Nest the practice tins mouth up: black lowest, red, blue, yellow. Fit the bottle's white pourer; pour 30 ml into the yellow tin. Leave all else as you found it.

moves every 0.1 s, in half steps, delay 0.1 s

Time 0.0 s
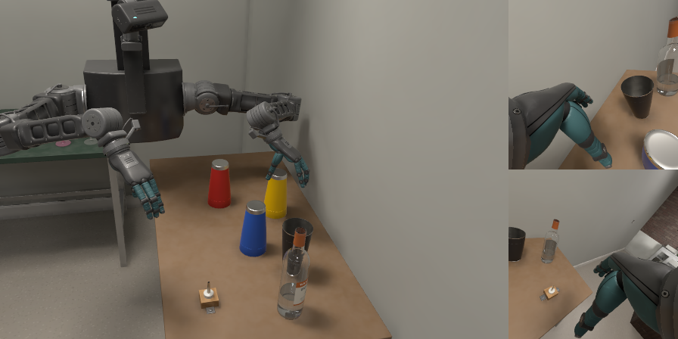C530 R442655475515599499567489426096t515488623i521606624m504606625r487607622e336637522 L537679550499599486405503532096t515512623i521394624m504394625r487393622e543655649

hold
R500496500 L500496500
R500484500e500484500 L500484500e500484500
R500466500e500466500 L500466500e500466500
R500450500e500454500 L502450499e500452500
R499444498e503448501 L500444500e500448500
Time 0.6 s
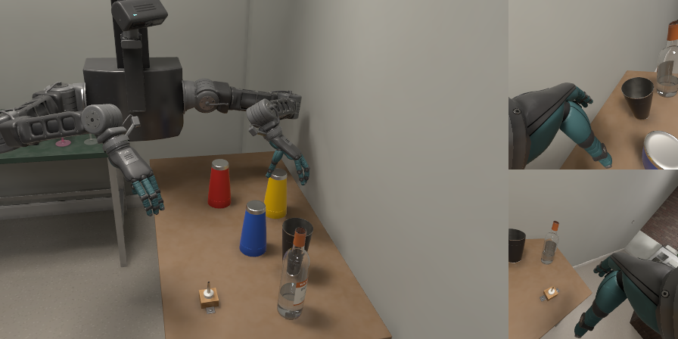C530 R442651475515599499567489426096t515488623i521606624m504606625r487607622e336634522 L537676550499599486405503532096t515512623i521394624m504394625r487393622e543652649

R500446500e503448501 L500446500e502448499
R500460500e500458500 L500460500e500458500
R500462500e500460500 L500460500e500460500
R500460500e500460500 L500460500e500460500
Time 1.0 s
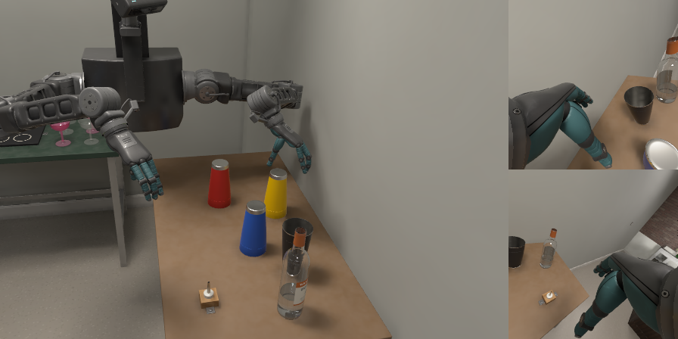C530 R442641475515599499567489426096t515488623i521606624m504606625r487607622e337624522 L537665550499599486405503532096t515512623i521394624m504394625r487393622e543642649

R500460500e500460500 L500460500e500460500
R500462500e500462500 L500462500e500462500
R500466500e500464500 L500464500e500464500
R500476500e497470499 L500478500e498472501
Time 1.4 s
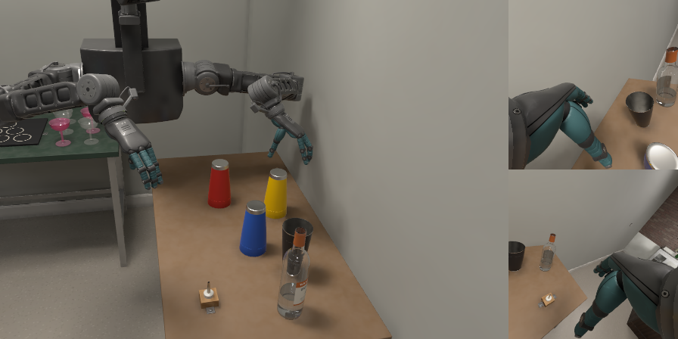C530 R442633475515599499567489426096t515488623i521606624m504606625r487607622e337616522 L537657550499599486405503532096t515512623i521394624m504394625r487393622e543634649

L500492500
hold
hold
hold
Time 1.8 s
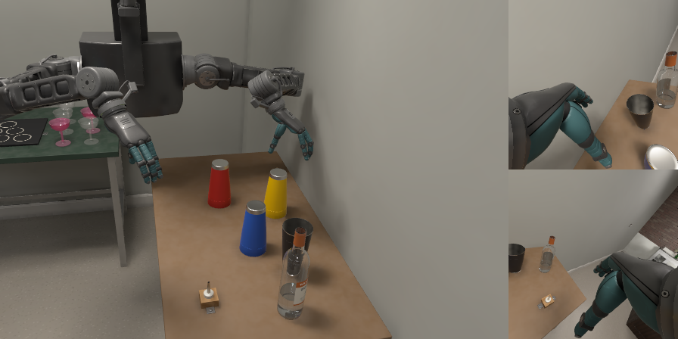C530 R442630475515599499567489426096t515488623i521606624m504606625r487607622e336612522 L537654550498599486405503532096t515512623i521394624m504394625r487393622e543630649

hold
B500496500
R500500500 B500485500
B500469500
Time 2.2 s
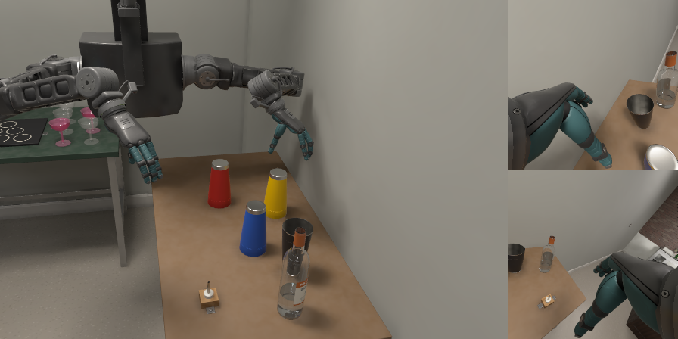C530 R442630475515599499567489426096t515488623i521606624m504606625r487607622e336612522 L537654550499599486405503532096t515512623i521394624m504394625r487393622e542630649

B500458500
B500458500
B500470500
B500487501
